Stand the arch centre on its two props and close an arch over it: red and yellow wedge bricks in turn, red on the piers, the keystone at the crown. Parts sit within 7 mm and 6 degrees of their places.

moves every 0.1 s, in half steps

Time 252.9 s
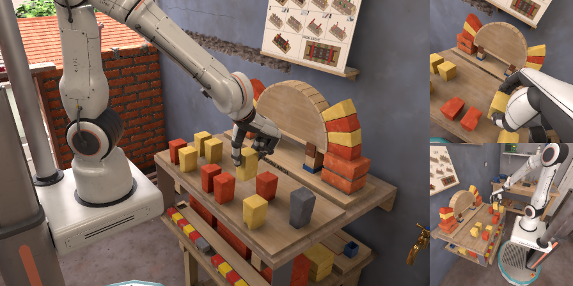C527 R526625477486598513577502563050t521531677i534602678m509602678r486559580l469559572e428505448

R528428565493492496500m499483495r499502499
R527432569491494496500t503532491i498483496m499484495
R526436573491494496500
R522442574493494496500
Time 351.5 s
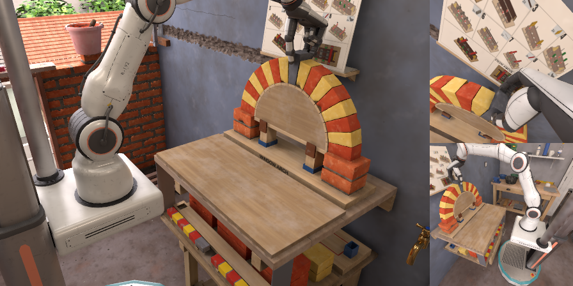C527 R574570549501600500582500557050t522531676i533602678m509602678r486561579l469559572e463517471

hold
R499498496
hold
R501502496t501517497i499491499m500492498
Rt500501500i500499500m500499500
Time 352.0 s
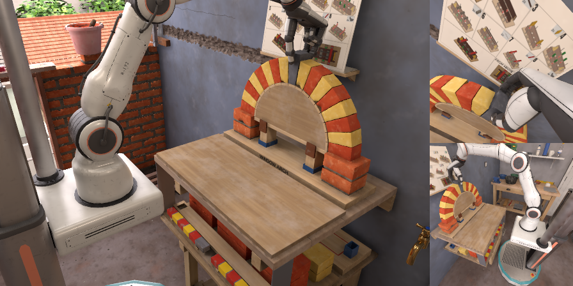C527 R574570549501600500582499557051t522530677i533602678m509602678r486561579l469559572e463517471

Rt500499500i500501500m500501500
R500504498t500499500i500502500m500502500
Rt500499500i500503500m500502500
R498500498t501498500i500503500m500503500
R498486498t500492500i500508500m500508500r500498505l501498505
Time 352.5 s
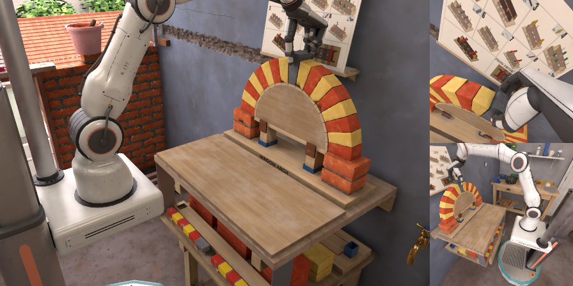C527 R574570549500600500582500557057t521527677i533605678m509605678r486561579l469559572e463517471

R499466496500500498500t500493500i500506500m500506500l500498504
R497452493t500496500r500497510l501497508
R492448490503500496500r500499506l501499504
R477454481t500496500i500504500m500504500r500500505
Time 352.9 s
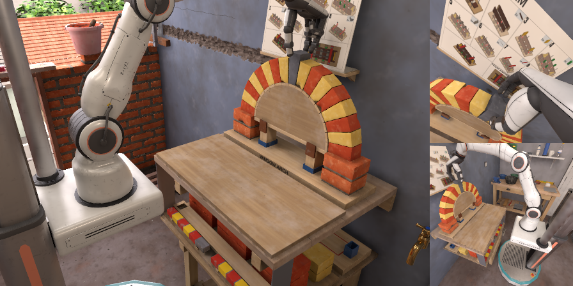C527 R573562549502600501582498557069t521521677i533611678m509611678r486558588l469556579e462516471

R460464467502500498500t500492500i500508500m500509500r500500503l500500502
R442474454m500508500
R428480443499500504500r500500503l500500502
R419486437497500505500r500499502l501500502
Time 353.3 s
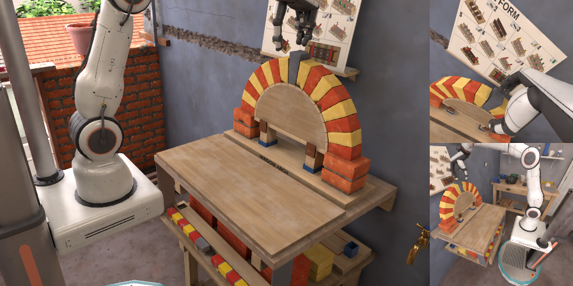C527 R561555540503600502582497557084t521514677i533619678m509619678r486558592l469556581e449509462

R415490434l501500503
R420492439r500499501
R433492448
R451496462497498504500
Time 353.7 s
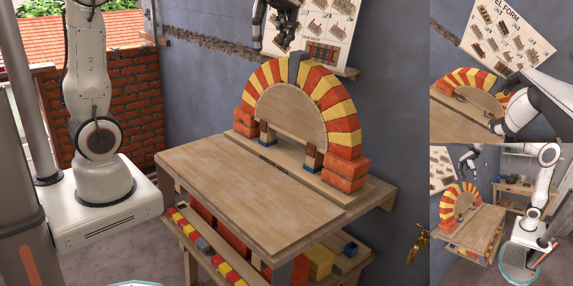C527 R544553528502600501582497557085t521513677i533619678m509620678r486557593l470556584e431505452

R468498475
R484500487
R495500493
R499500496
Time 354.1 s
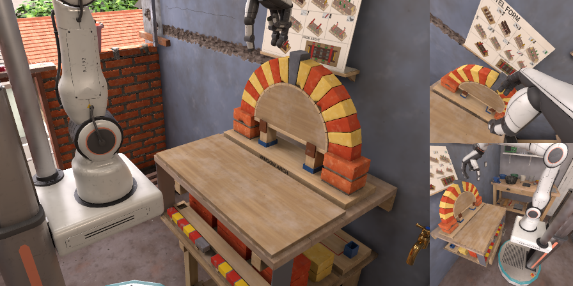C527 R539553524501600501582498557085t521513677i533619678m509620678r486557593l470556584e427505449

hold
hold
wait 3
R502502498
R504502499
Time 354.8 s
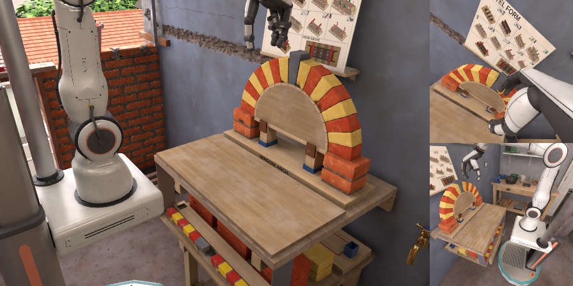C527 R539553524501600500582499557085t521513677i533619678m509620678r486557593l470556584e427505449

hold
hold
hold
hold
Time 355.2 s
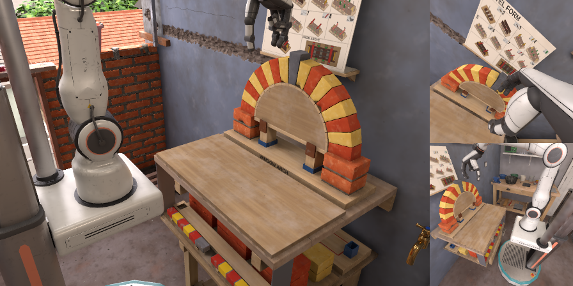C527 R540553524501600500582499557085t521513677i533619678m509620678r486557593l470556584e427505449

hold
hold
hold
hold
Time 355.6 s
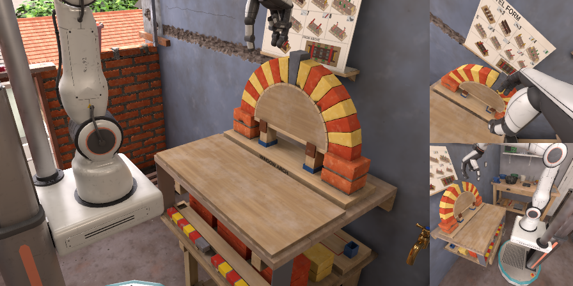C527 R540553524501600500582499557085t521513677i533619678m509620678r486557593l470556584e427505449

done
